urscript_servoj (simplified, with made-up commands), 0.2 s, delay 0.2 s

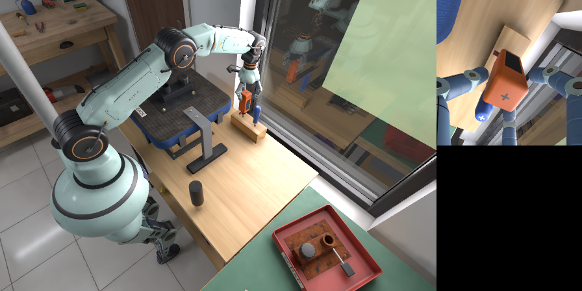R joints 3 57 50 0 70 -3, 670 -31 212, -1 0 -100, 100 0 -1, 56, tips 0 -37 146, 31 18 146, -31 18 146. Torso joints 316. Base. Camera 13 -590 916, 40 46 -79, 76 -65 0
servoj([0.0453, 0.9875, 0.8684, 0.0034, 1.2187, -0.0470])
rq_move(155)
set_thumb([0.000, -0.037, 0.146])
set_index([0.031, 0.018, 0.146])
set_middle([-0.031, 0.018, 0.146])
set_torso([0.316])
set_base([0.000, 0.000, 0.0000])

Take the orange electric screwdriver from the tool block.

servoj([0.0453, 1.0579, 0.8956, 0.0039, 1.1186, -0.0474])
rq_move(140)
set_thumb([0.000, -0.040, 0.147])
set_index([0.035, 0.020, 0.147])
set_middle([-0.035, 0.020, 0.147])
